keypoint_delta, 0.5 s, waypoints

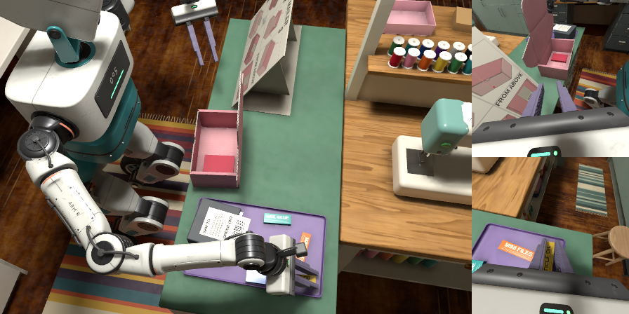R 168 995 209, 61 79 -6, -9 0 -100, 21. L -104 855 823, 25 64 -72, -94 0 -33, 34. Base. Camera 1016, -2 87 49, 100 2 0

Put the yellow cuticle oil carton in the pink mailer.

R457433530499500481503500522 L500500500 B500500500
